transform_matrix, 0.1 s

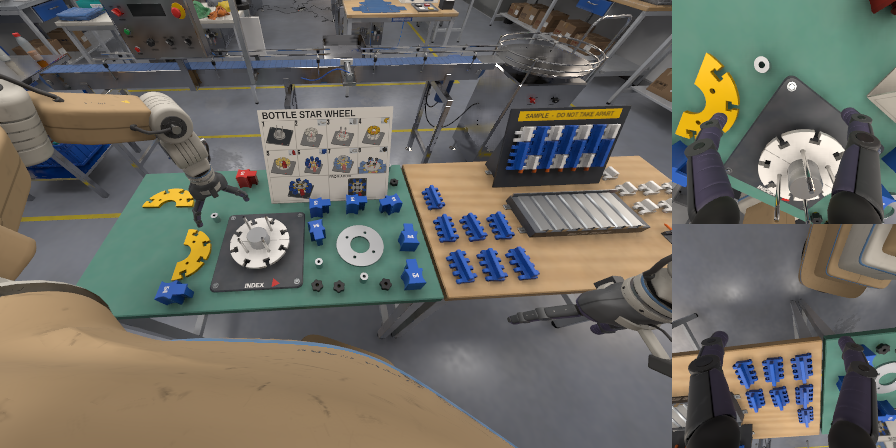R 294 -346 171, 0 0 -100, -18 98 0, 126, tips 0 -74 146, 0 74 147. L 396 477 87, 5 9 -99, 86 -51 0, 126, tips 0 75 144, 0 -76 145. Base. Head 17 54. Camera 87 22 621, 55 17 -82, 30 -96 0
right matrix: -0.983 -0.183 -0.001 0.294 -0.183 0.983 0.002 -0.346 0.001 0.002 -1.000 0.171; gripper: 0.126; thumb: 0.000 -0.074 0.146; index: 0.000 0.074 0.147
left matrix: 0.512 0.857 0.052 0.396 0.852 -0.515 0.095 0.477 0.108 -0.004 -0.994 0.087; gripper: 0.126; thumb: 0.000 0.075 0.144; index: 0.000 -0.076 0.145
base: 0.000 0.000 0.000
head: 0.300 0.950

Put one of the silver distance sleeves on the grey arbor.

left matrix: 0.273 0.962 0.009 0.400 0.961 -0.273 0.036 0.526 0.037 -0.001 -0.999 0.072; gripper: 0.122; thumb: 0.000 0.072 0.146; index: 0.000 -0.065 0.147
